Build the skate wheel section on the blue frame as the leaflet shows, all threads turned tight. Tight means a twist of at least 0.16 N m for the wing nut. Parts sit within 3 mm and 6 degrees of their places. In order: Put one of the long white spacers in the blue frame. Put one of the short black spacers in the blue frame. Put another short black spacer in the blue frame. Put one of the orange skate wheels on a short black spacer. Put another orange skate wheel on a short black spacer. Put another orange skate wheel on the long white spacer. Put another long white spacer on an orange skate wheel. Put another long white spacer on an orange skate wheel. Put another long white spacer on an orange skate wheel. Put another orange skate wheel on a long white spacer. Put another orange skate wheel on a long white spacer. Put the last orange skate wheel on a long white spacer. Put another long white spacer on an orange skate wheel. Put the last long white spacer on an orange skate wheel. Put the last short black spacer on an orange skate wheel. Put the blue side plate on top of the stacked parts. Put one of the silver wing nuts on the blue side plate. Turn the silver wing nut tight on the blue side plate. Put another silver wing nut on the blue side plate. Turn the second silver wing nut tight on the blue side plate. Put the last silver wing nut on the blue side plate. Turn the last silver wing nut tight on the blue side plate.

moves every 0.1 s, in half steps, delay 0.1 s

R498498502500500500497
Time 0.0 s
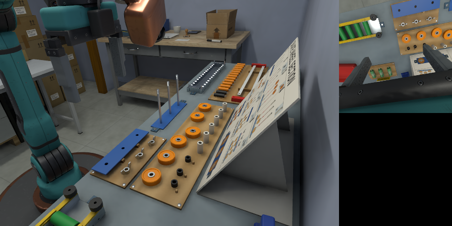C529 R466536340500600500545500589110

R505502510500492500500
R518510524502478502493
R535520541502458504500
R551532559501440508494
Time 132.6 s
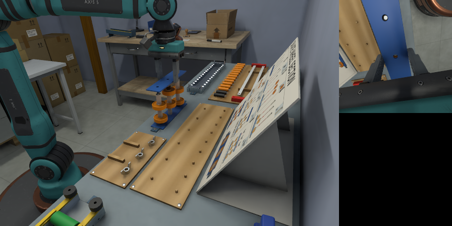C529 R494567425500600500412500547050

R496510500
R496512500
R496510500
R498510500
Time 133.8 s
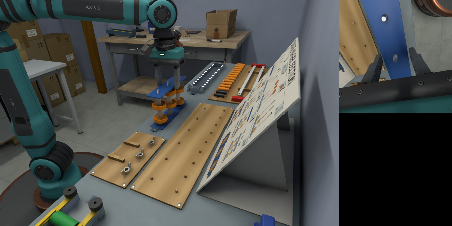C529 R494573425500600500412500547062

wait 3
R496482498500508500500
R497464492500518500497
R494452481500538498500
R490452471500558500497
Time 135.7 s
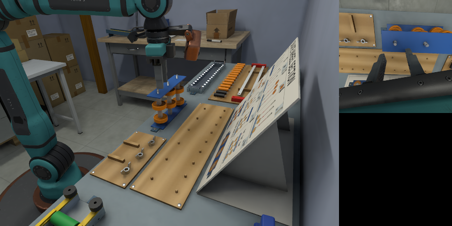C529 R490564407500600501528499596042

R487508461498584500500
R487510461498584500496
R487512463500582500500
R485514463500582500500
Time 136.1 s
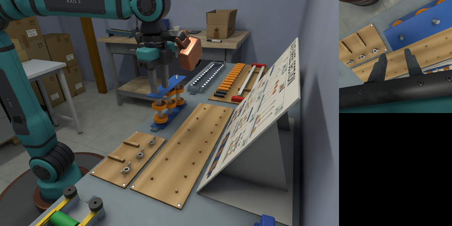C529 R488565401500600500569500572038

R485518463500584500500
R485520463500584500500
R485524463500584500500
R485528463500584500500
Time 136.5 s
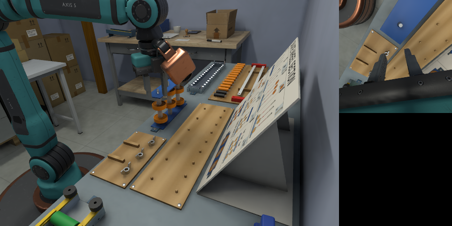C529 R486568394500600500594500533038

R485534463500584500500
R485538463500584500500
R483542462498584500500
R483544462500584502500
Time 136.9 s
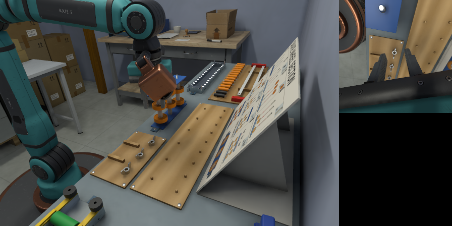C529 R484574388501600501599500486038

R483544462500584500500
R483546464500580500500
R484548471498568500500
R488546479498552500500
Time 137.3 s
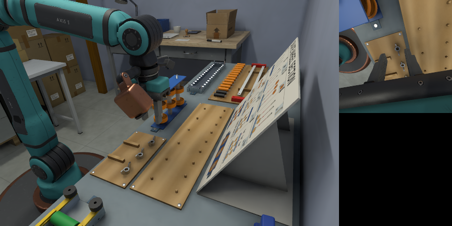C529 R482580383500600501585500447038

R493534487500530500500
R497516494500514500500
hold
hold
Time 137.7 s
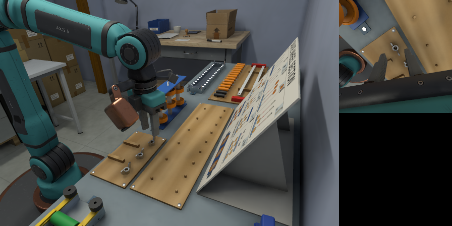C529 R480588379500600500566500425038

R498498502
hold
hold
hold
R500498502
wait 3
R498516502500504500493
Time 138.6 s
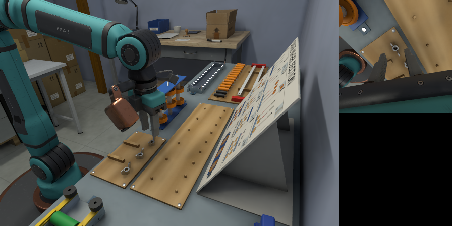C529 R480588379500600500566500425038

R498534502500508500500
R498550502
R498552502
R498542502
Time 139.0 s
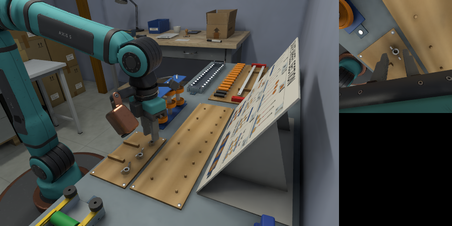C529 R480594379500600500563500423031

R498528500
hold
hold
hold
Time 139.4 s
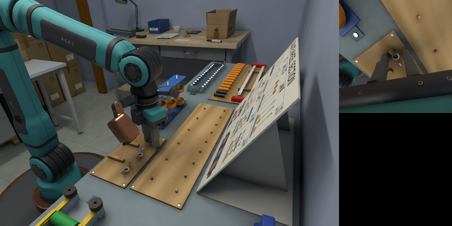C529 R480598379500600500563500422031

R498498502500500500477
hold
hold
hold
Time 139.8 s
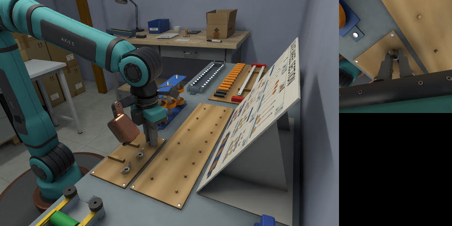C529 R480598379500600500563500422014

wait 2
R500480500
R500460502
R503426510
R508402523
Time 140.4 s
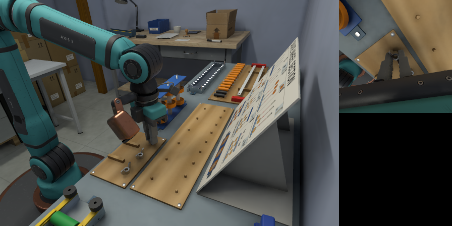C529 R480595380500600500563500422014

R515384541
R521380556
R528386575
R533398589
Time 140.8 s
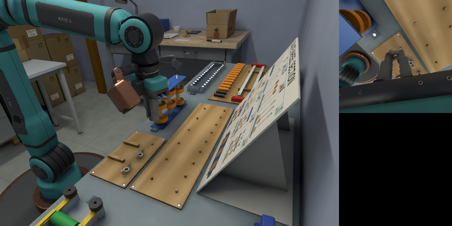C529 R483577386500600500563500422014

R537418604
R540436616
R543460626
R543476632
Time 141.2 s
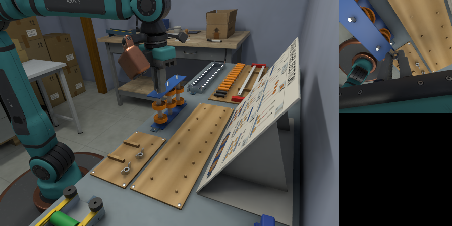C529 R488565400500600499563499422014

R545490634
R543496634
R543502630
R540504622
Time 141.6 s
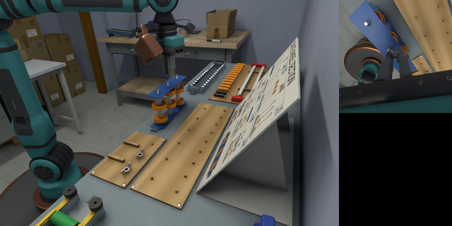C529 R497562424500600499563499422014

R532512597
R522520570
R511518539
hold
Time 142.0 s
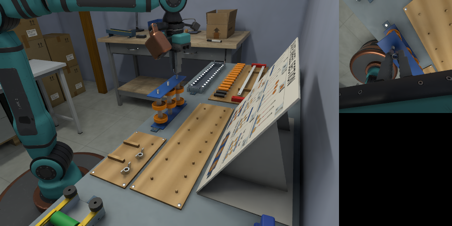C529 R502564439500600499563500422014

hold
hold
R498498500
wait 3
R496498498
hold
hold
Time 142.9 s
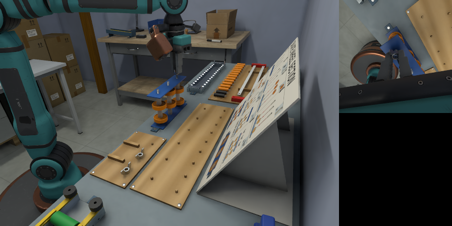C529 R503565441500600500563500422014

R498496498
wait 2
R496500500
R496502500
R496506500
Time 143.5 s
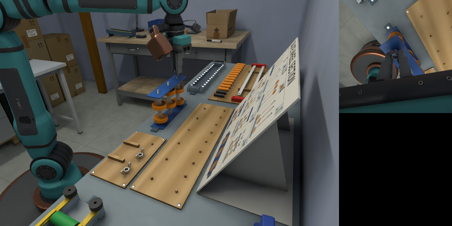C529 R503565440500600500563500422014

R496508498
R496512498
R496512498
R498510500
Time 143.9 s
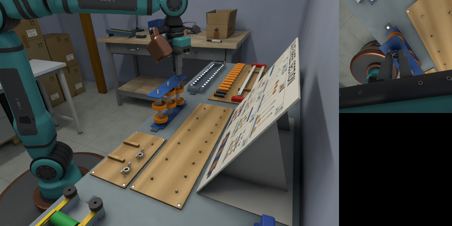C529 R502567440500600500563500422014

R498508500
hold
hold
R498498500
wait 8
R498498500500500500532
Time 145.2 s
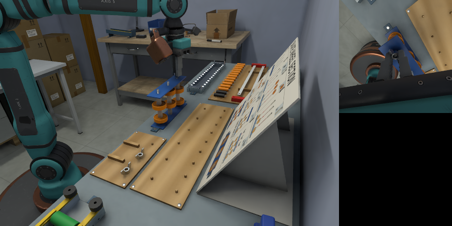C529 R502568440500600500563500422014

hold
hold
hold
R494494501
R489490509
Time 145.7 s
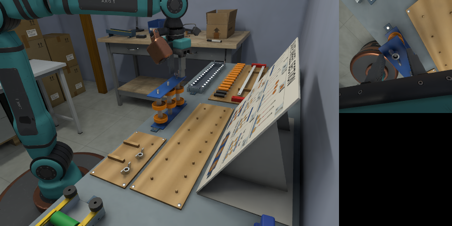C529 R503568440500600500563500422046

R479486510500498500500
R468488499500490500500
R457492488500480500500
R451494492500474500500
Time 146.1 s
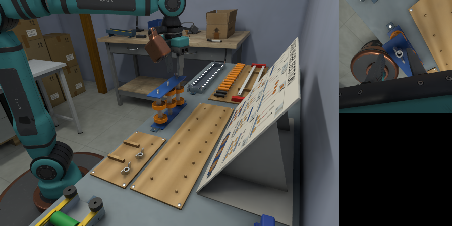C529 R500567442500600500564500423046

R451498508500472500500
R462498527500472500500
R479498538500472500500
R497498540500472500500
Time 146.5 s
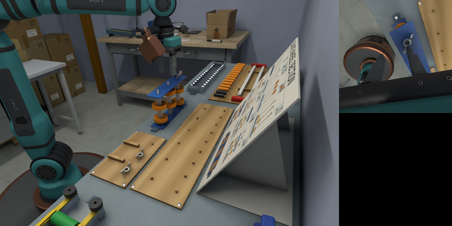C529 R493567442500600500575500434046

R513498537500470500500
R526498526500470500500
R537498515502470500500
R543498496502472500500
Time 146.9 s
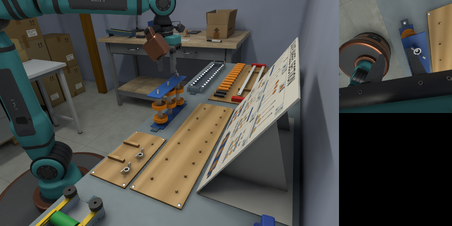C529 R494567448500600499585500447046

R536498475502472500500
R519498460500472498500
R502498448500474498500
R485498445500482498500
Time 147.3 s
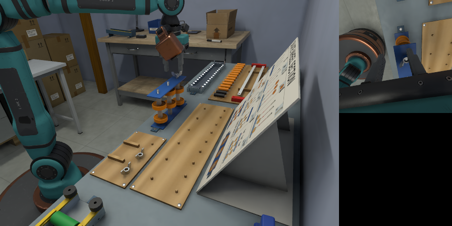C529 R500567447499600500591501459046

R472498449
R459498466
R451498490
R454496516
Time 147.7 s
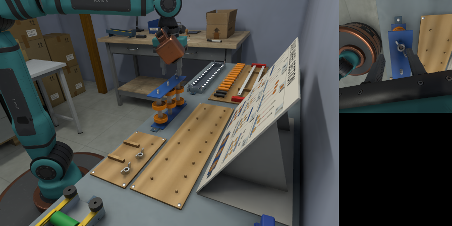C529 R497567438500600501595500469046

R465496535
R484498547
R502498550
R522498544
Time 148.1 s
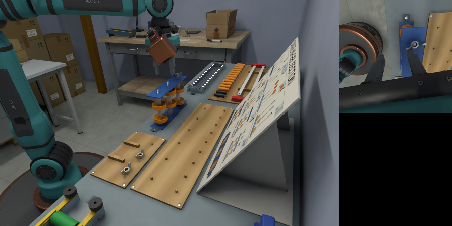C529 R492567441500600500595500468046

R537498533
R545500510
R545500486
R529498466
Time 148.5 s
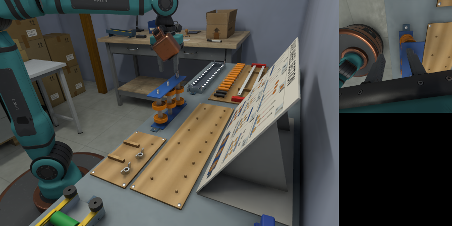C529 R496567447500600500595500468045

R510498453
R488498447
R474498450
R459498466
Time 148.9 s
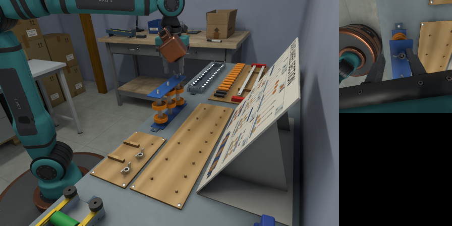C529 R500567443500600500595500469046

R451498490
R452496516
R465496535
R484498547
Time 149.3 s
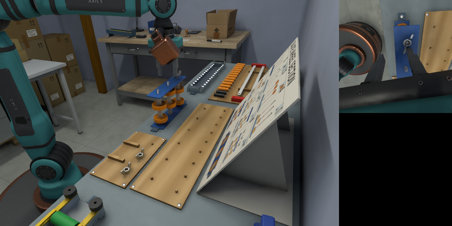C529 R493567438500600500595500468046

R504498550
R522498544
R537498533
R545498510
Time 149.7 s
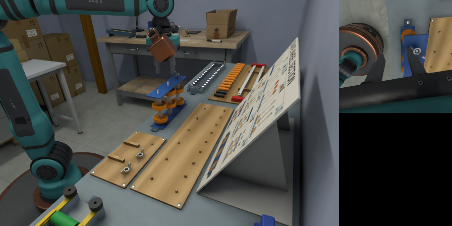C529 R493567445500600500595500468046

R545500486
R529498466
R510498453
R488498447
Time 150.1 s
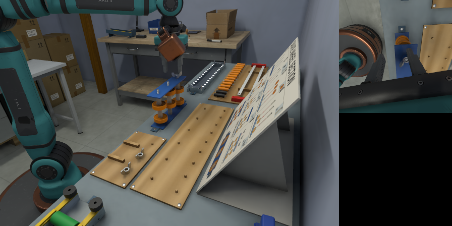C529 R500567445500600500595500468046

R474498450
R459498466
R451498490
R452496516
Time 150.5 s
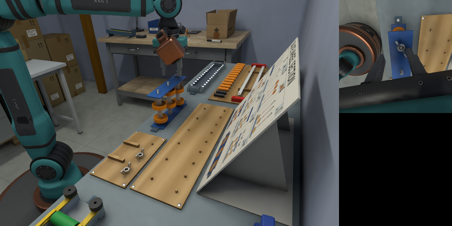C529 R497567438500600501595500469046

R465496535
R484498547
R504498550
R522498544
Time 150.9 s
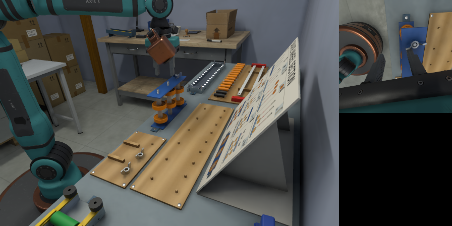C529 R491567442500600500595500468046

R535498533
R545498510
R545500486
R529504466
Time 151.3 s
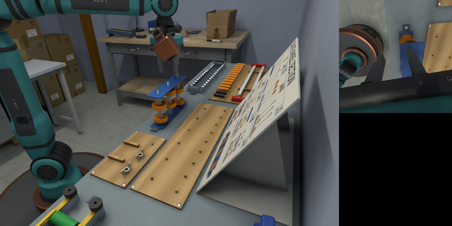C529 R495567447500600500595500468046

R516508457
R511510463
R514510473
hold
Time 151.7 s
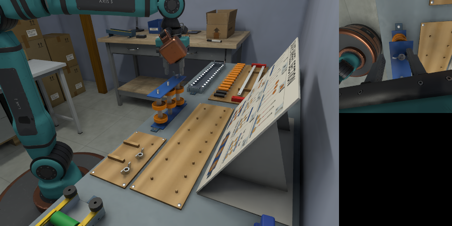C529 R501568442500600500595500469046

hold
hold
R498498500500500500462
hold
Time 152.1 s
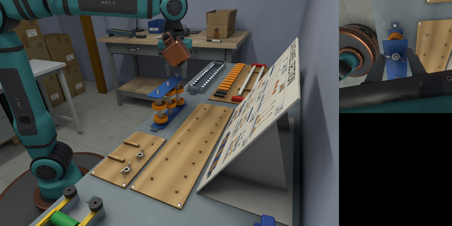C529 R502570440500600500595500468046

hold
hold
hold
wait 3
R496496500500524500500
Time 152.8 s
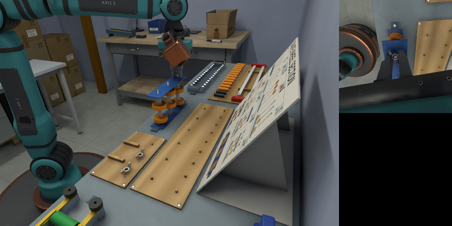C529 R503570440500600500595500468014

R496496500500550500500
R496496500500570500500
R496496500500576500500
R496496500500578500500
